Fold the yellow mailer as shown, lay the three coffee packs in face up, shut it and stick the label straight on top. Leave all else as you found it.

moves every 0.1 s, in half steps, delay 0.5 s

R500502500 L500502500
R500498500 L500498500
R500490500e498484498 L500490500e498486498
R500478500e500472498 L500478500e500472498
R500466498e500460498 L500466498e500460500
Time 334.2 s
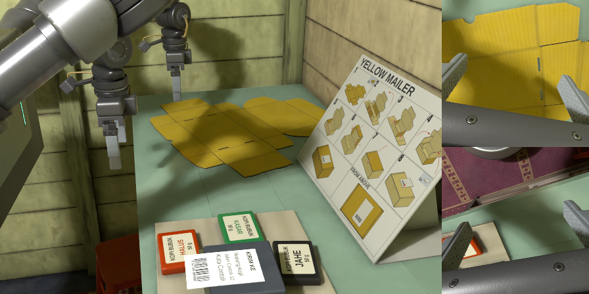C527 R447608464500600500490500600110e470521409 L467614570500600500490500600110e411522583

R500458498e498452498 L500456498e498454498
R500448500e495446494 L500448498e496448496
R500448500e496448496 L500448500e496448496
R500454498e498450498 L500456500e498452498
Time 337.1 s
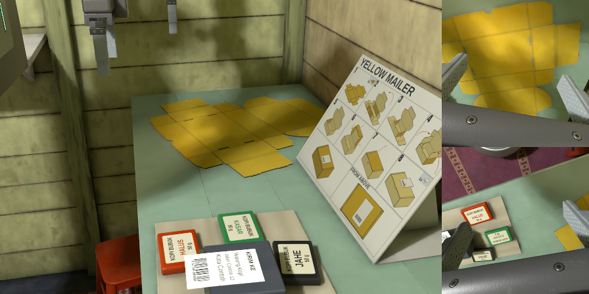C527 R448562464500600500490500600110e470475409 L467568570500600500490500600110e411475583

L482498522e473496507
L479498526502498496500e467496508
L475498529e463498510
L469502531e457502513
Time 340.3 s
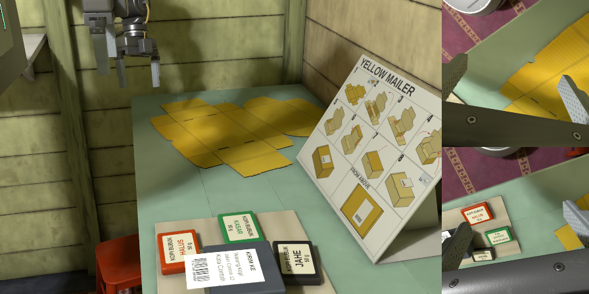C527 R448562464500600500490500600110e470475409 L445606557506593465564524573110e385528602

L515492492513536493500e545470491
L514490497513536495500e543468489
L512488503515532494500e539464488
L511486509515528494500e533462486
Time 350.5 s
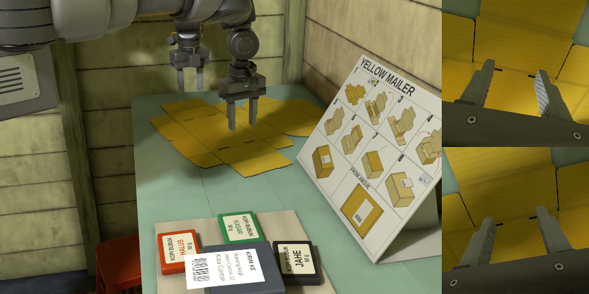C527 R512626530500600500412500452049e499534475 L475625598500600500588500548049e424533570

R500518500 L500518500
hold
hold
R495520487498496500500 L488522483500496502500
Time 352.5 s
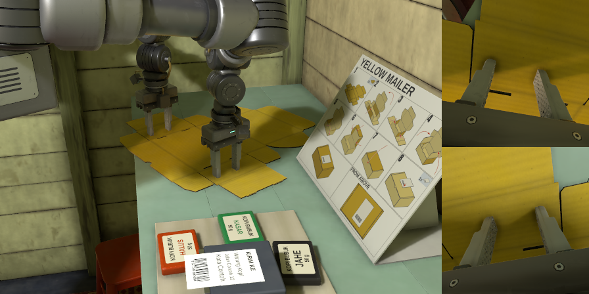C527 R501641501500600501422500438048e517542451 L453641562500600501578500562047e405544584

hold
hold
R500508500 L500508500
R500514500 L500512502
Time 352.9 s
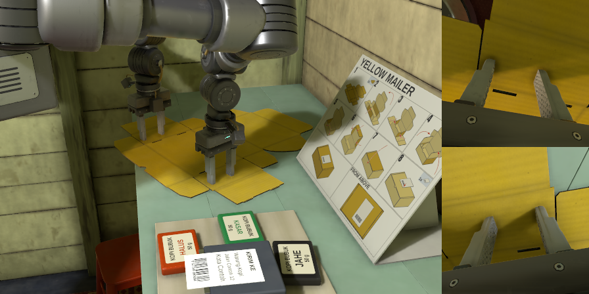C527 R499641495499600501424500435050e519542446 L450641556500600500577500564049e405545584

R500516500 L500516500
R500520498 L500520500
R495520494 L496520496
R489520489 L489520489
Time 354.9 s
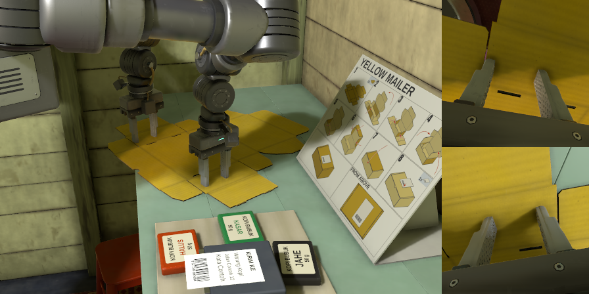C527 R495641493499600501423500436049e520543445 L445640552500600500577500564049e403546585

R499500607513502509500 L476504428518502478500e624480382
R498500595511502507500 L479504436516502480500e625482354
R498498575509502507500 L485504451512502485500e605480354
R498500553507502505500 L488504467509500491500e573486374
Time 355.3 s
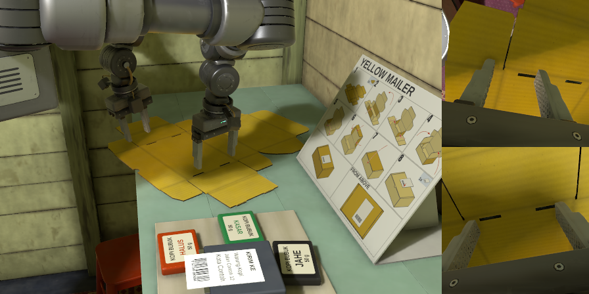C527 R495634508493599509422500437099e517540451 L442635542515598513576481562049e408542583

R499502528 L494504485506498495500e540490423
R501504510502500500500 L497504494
R502504502
hold
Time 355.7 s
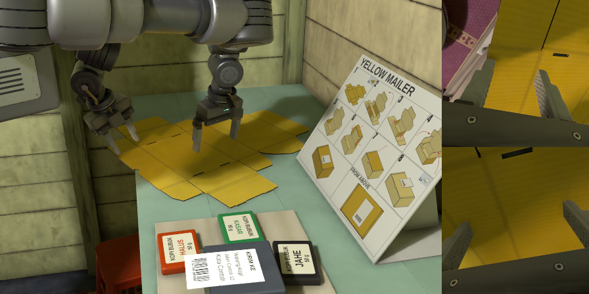C527 R494634530486598517422500438110e509542463 L437636528530592524573462557049e431539560

L500502500
hold
R500510498 L500506500
R500526498 L502512502
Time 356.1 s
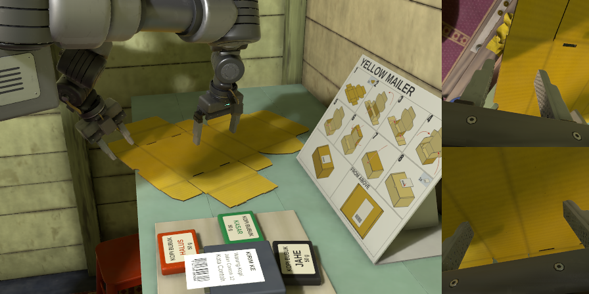C527 R494633537484597520421500438110e505542467 L435636523535590528570456555049e441538542

R500536498 L504518502
R500534500 L504522504
R500530498 L504524504
R498526498 L507524505
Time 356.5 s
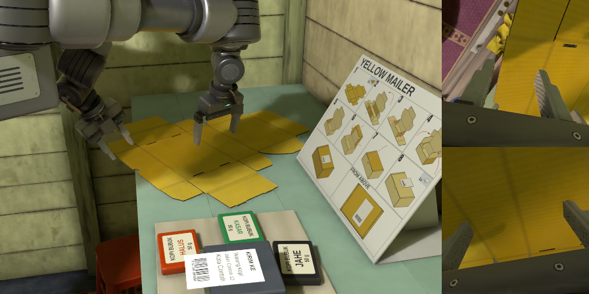C527 R494634538484597520421500438110e505542467 L435636523534590528570456556049e441538542

R498524500 L507520505
R498532500 L507518505
R498536500 L507514505
L507510505
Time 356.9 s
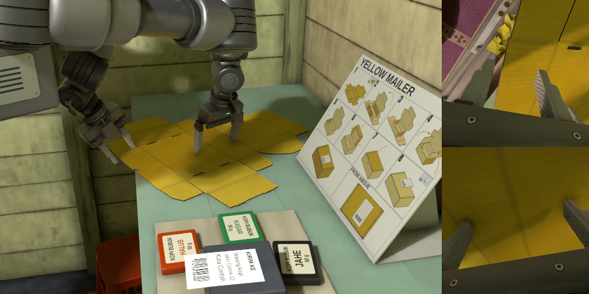C527 R494640537484597520421500438110e503546467 L436639524534590528570456556049e440540544

hold
hold
hold
hold
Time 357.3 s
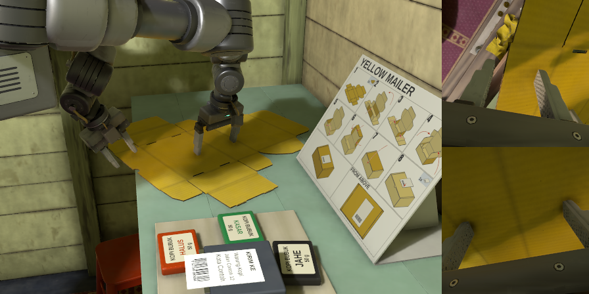C527 R494640537484597520421500438109e502547468 L437642524535590528570456555049e438543547

hold
L505506506
L507506507
L507506507
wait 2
L509502509
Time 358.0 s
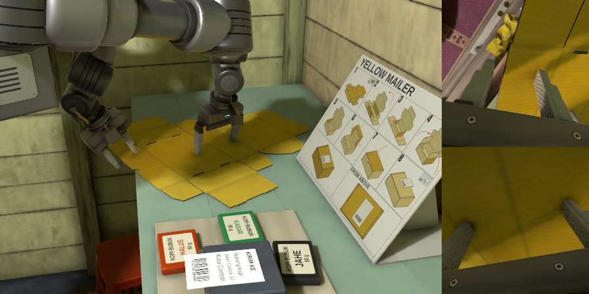C527 R494640537484597520421500438109e502547468 L437643524535590528570456555049e437543548

L516498514
L516490514
L511482511
L511472511
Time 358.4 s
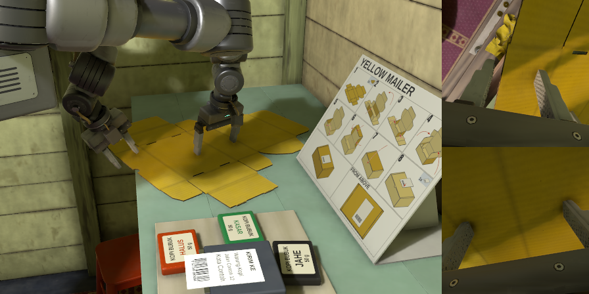C527 R494640537484597520421500438109e502547468 L438643525535590528570456555049e437543549

L515466512
L520462516
L524462522
L531462525
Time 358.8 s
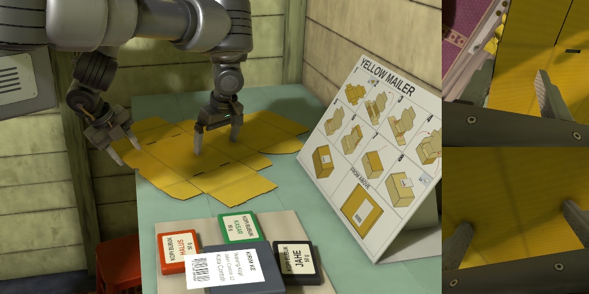C527 R494640537484597520421500438109e502547468 L439641526534590528570456556050e436541551

L535468528500500500500e481444532
Re498514496 L540474534493500509500e460444561
L544482538484500520500e442450579
L546496539477500529500
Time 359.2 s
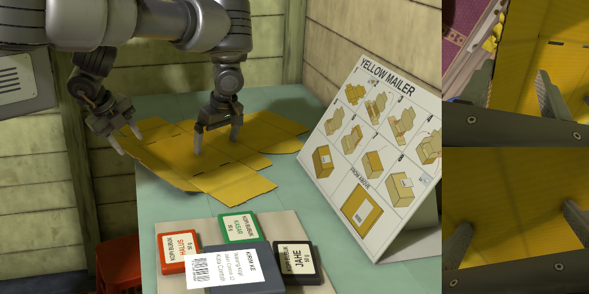C527 R494640537484597520421500438109e502547468 L441633528534590527571456556051e436534553

L553502543475500529500
L553514541475500527500
L550522539479500526500
L544530536482500522500
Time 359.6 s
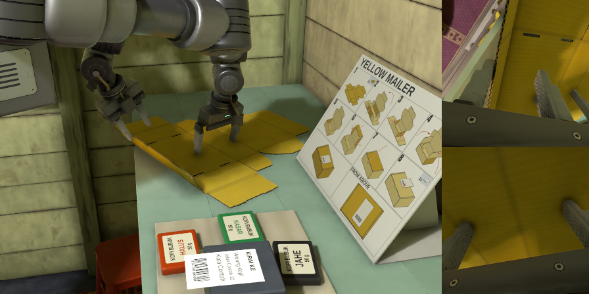C527 R494640537484597520421500438109e502547469 L447626532530592525572461557050e432524560

L537530530486500516500
L524522520
L511514511498500502500
hold
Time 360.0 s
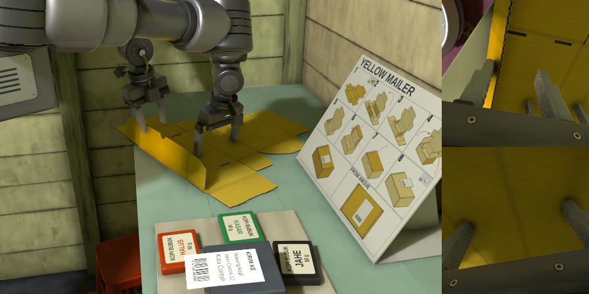C527 R494640537484597520421500438109e502547468 L456626539510599508578487561050e422521573

L505508506
L500508504
L481504496
L455502489e483488514
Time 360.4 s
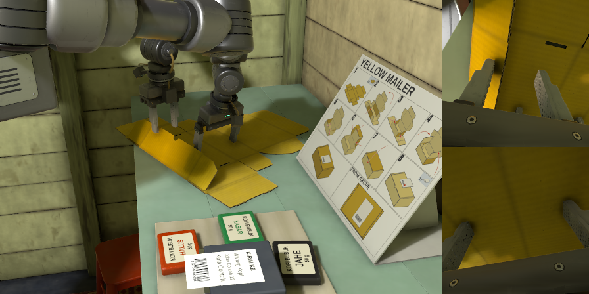C527 R494640537484597520421500438109e502547468 L461630543500600500579499561050e422524573

L425512492e469492529
L406530506e454512541
L407544536e428540558
L424548562498500502500e420540559
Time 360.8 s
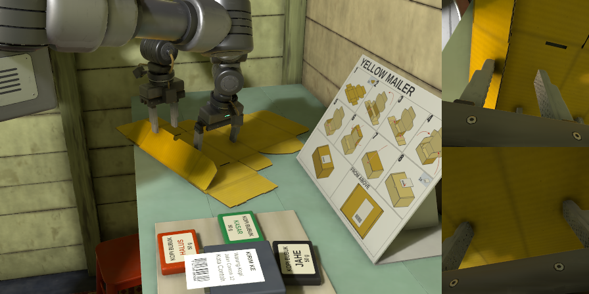C527 R494640537484597520421500438109e502547468 L460630543501600501579499561050e422524572

L467532566e440520541
L510514553e477498514
L538506540
L548506533
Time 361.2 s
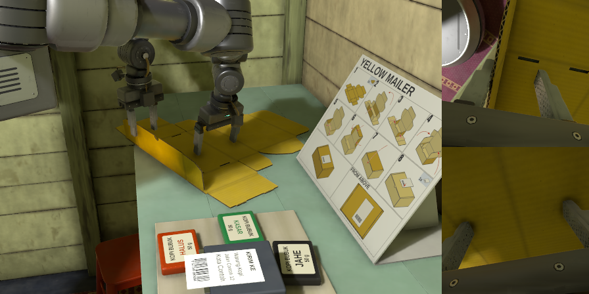C527 R494640537484597520421500438109e502547468 L444632542501600501579499561049e416525578

L555506524
L560504514
L562504499
L563506487
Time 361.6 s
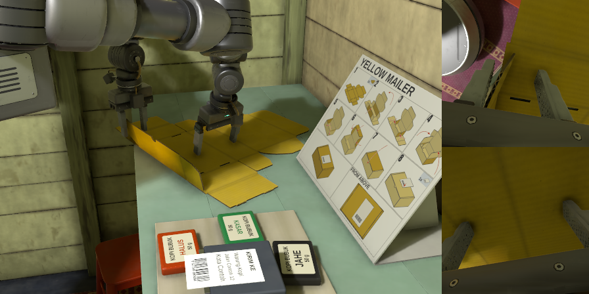C527 R494640537484597520421500438109e502547468 L439637554500600500579500562050e405530586

L556506474
L547506465500502500500
L537506454500516500500e542496463
L529506447500530500500e544492461
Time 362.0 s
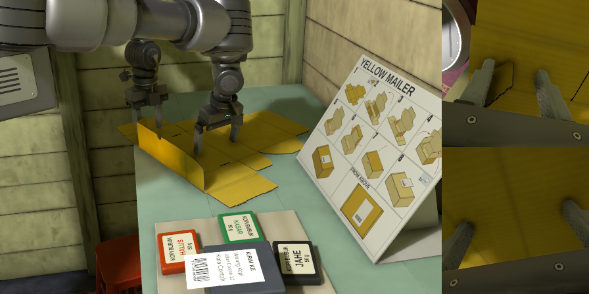C527 R494640537484597520421500438109e502547468 L449637557500600500579500561050e409530584

L518506446500540500500e537492466
L509506449500542500500e527494473
L501506456498542500500e524492477
L498506466498540500500e518488482
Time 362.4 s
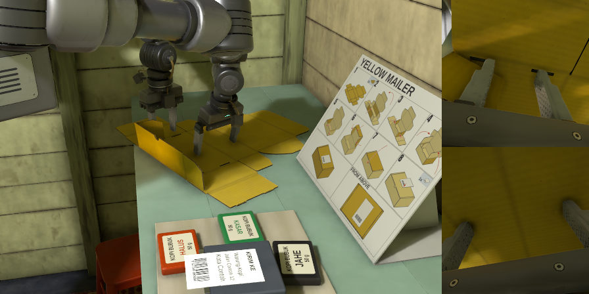C527 R494640537484597520421500438109e502547468 L460637551500600500580499560049e417532577

L499506476498540500500
L502506484500538502500e509496489
L501506492500524502500e504502496
L502506500
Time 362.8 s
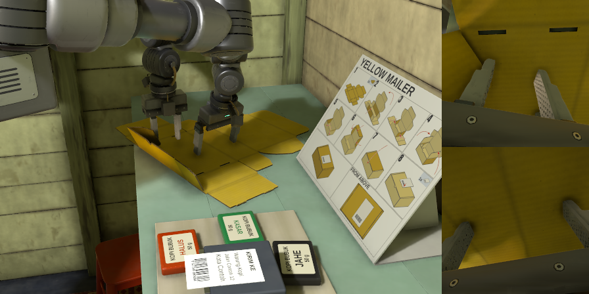C527 R494640537484597520421500438109e502547468 L462637539500600501594499535049e424531570

hold
hold
hold
hold
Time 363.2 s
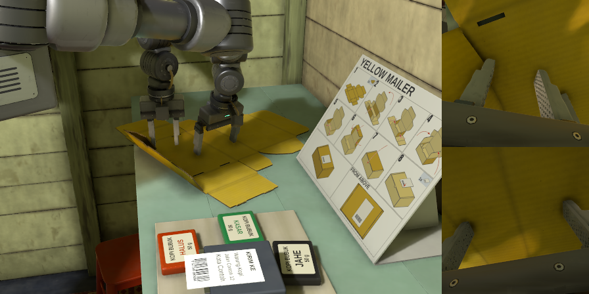C527 R494640537484597520421500438109e502547468 L461637534500600501600500509049e427530567

hold
L504508504
hold
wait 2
L506506517498510500460
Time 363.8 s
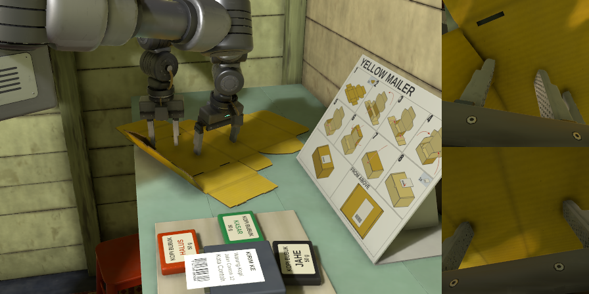C527 R494640537484597520421500438109e502547468 L461637534500600501600500507049e427530567

L508506533498518500460
L504506552500528500460e477500527
L497506563500534500467e469498533
L483506568500538500500e462498540
L474506573500538500500e455498545
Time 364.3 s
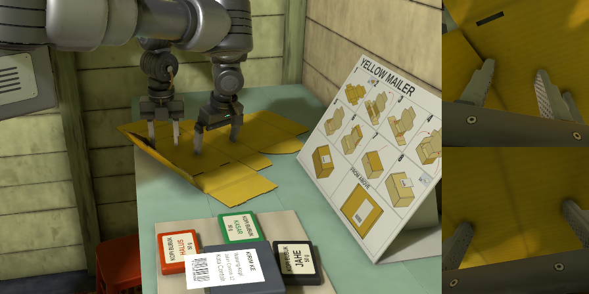C527 R494640537484597520421500438109e502547468 L461637534500600501600500507049e427530566

L466510576500540502500e449496546
L470508580500540502500e446498544
L486508580500540500500e455500535
L504510580498540500500e472498521
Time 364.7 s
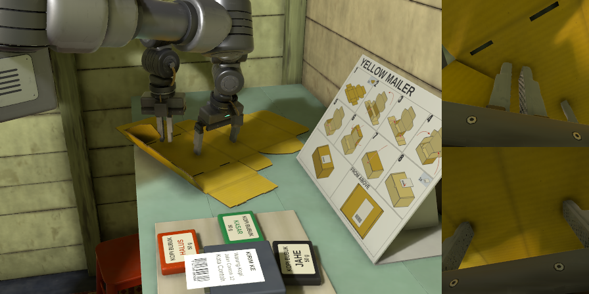C527 R494640537484597520421500438109e503548468 L461637542500600501599500489004e423531571

L524510578498540502500e498496502
L537510579500540502500e505500493
L540510576500538500500e511514493
L538510572500536500500
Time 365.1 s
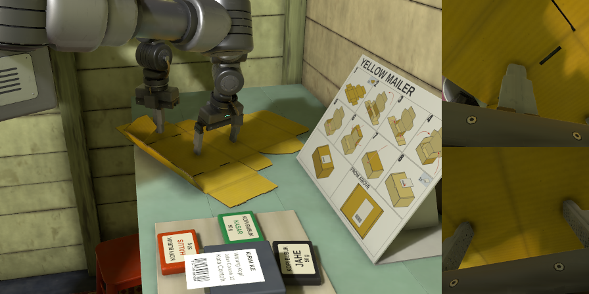C527 R494640537484597520421500438109e502547468 L455637557500600501592500462000e414531580

L532510559500530500500
L525508544502522500500e511512491
L514508523
hold
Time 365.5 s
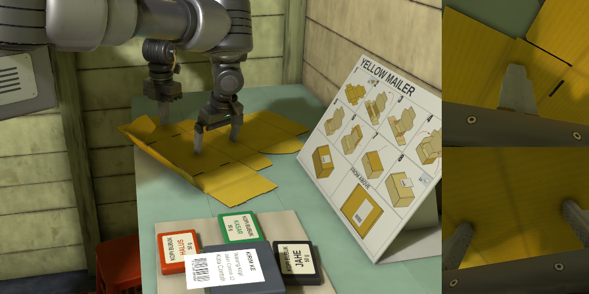C527 R494640537484597520421500438109e502547468 L458638573500600500578500437000e411531582

hold
hold
hold
hold
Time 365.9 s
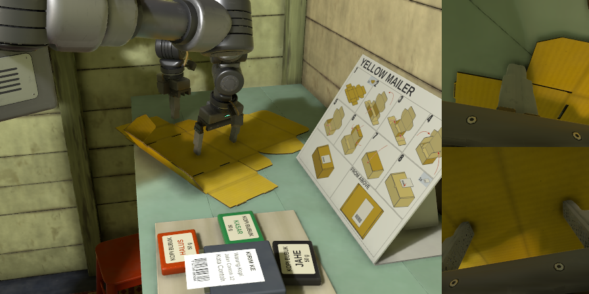C527 R494640537484597520421500438109e503547468 L464639585500600501563500422000e414535579

L504508504
hold
hold
L502508504
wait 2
L504516502
L506526501498502500500
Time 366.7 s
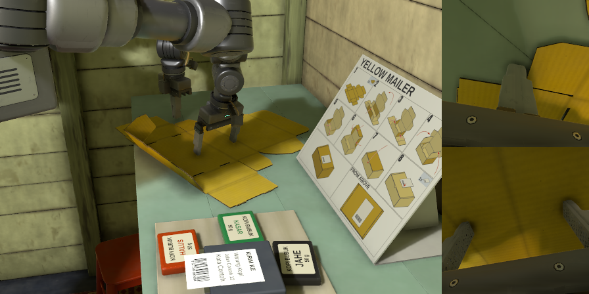C527 R494640537484597520421500438109e503547468 L464639585500600501562501422000e414536579

L506526501
L506520501
L510514495
L515514488
R498536500 L516514484
L516512484
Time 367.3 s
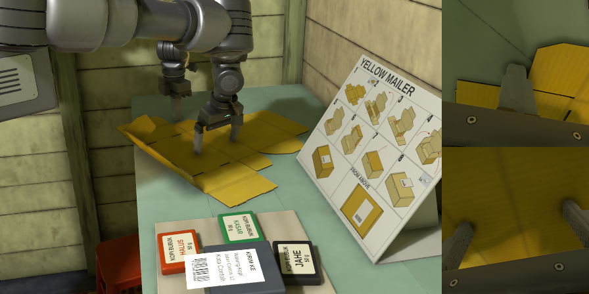C527 R494640537484597520421500438109e503547468 L464641585500600501562500421000e415537578

L513506491
L510498495
L509488493
L511482493
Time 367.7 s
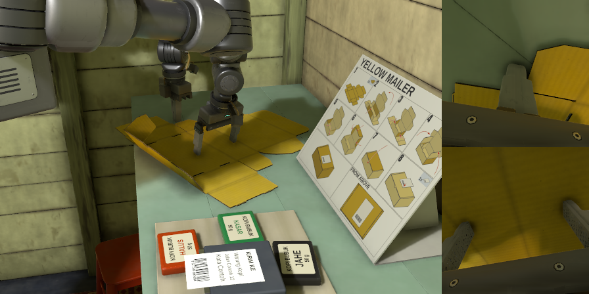C527 R494640537484597520421500438109e502547468 L465642585500600501561501421000e416538577

L511480491
L513478489
L516476484
L520476480498498500500
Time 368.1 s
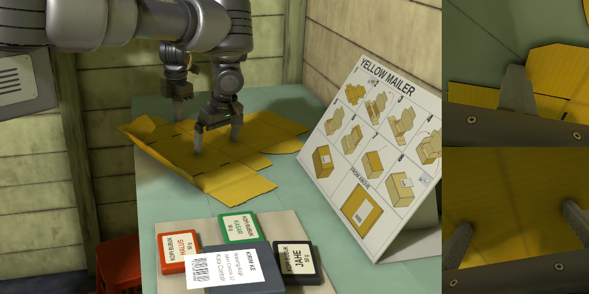C527 R494640537484597520421500438109e503547468 L466641584500600501561501421000e416538577

L523474473498484500500
L529476469496468498500
L534482462496460498500
L538492458496460498500
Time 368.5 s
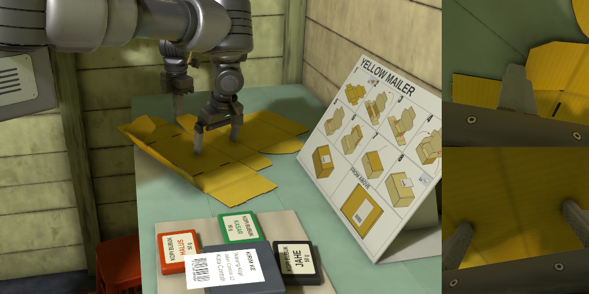C527 R494640537484597520421500438109e503547468 L466636583500600502562501421000e416534578

L540504458498458500500
L540510460498458500500
L540518460498458500500
L538528460498458500500
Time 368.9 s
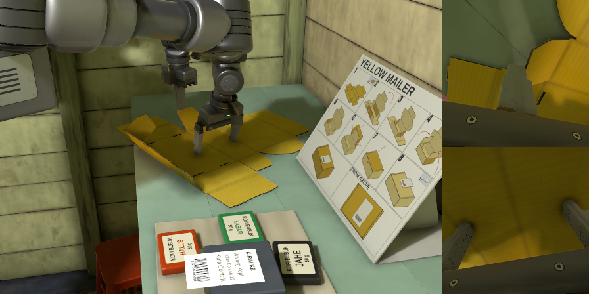C527 R494640537484597520421500438109e502547468 L469629579500600502570502429000e417530577

L536536462500458500500
L533542468500460500500
L526544477500460500500
L519544486500458500500
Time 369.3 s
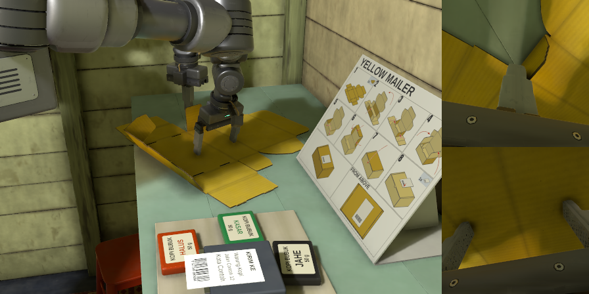C527 R494640537484597520421500438109e503548468 L476627570500600501588500452000e422532572

L513538493500458500500
L510528497500462500500
L506518501500476500500
hold
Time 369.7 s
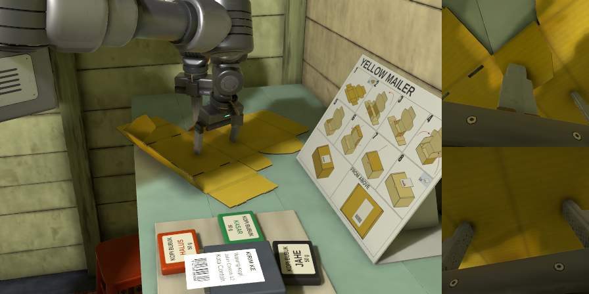C527 R494640537484597520421500438109e503547468 L482633562500600501598500480000e428539564

hold
L499490512496496498500
R498532500 L490470521494490499500
R498512500 L478454539492484497500
